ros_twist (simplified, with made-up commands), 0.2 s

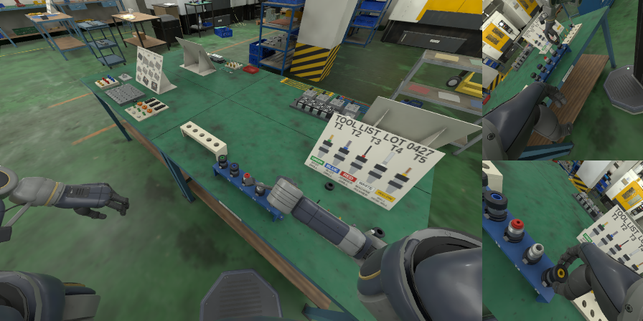R 397 -172 144, 0 0 -100, 88 -47 0, 35, tips 15 22 124, 24 71 126, 6 71 126, -11 43 56, -22 42 51. L 341 374 225, 0 0 -100, -25 97 0, 40, tips 15 -19 124, 24 -74 125, 7 -74 125, -10 -40 66, -21 -39 60. Base. Camera 110 -6 713, 64 -6 -77, -9 -100 0

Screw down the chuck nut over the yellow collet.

right_twist: {linear: {x: -0.002, y: 0.002, z: -0.002}, angular: {x: 0.00, y: 0.00, z: 0.08}}
right_gripper: {position: 0.037}
right_thumb: {thumb_x: -0.003, thumb_y: -0.041, thumb_z: 0.005}
right_index: {index_x: 0.003, index_y: 0.028, index_z: 0.003}
right_middle: {middle_x: 0.000, middle_y: 0.027, middle_z: 0.004}
right_ring: {ring_x: 0.000, ring_y: 0.000, ring_z: 0.000}
right_little: {little_x: 0.000, little_y: 0.000, little_z: 0.000}
left_twist: {linear: {x: 0.000, y: 0.000, z: 0.000}, angular: {x: 0.00, y: 0.00, z: 0.00}}
left_gripper: {position: 0.040}
left_thumb: {thumb_x: 0.000, thumb_y: 0.000, thumb_z: 0.000}
left_index: {index_x: 0.000, index_y: 0.000, index_z: 0.000}
left_middle: {middle_x: 0.000, middle_y: 0.000, middle_z: 0.000}
left_ring: {ring_x: 0.000, ring_y: 0.000, ring_z: 0.000}
left_little: {little_x: 0.000, little_y: 0.000, little_z: 0.000}
cmd_vel: {linear: {x: 0.000, y: 0.000}, angular: {z: 0.00}}
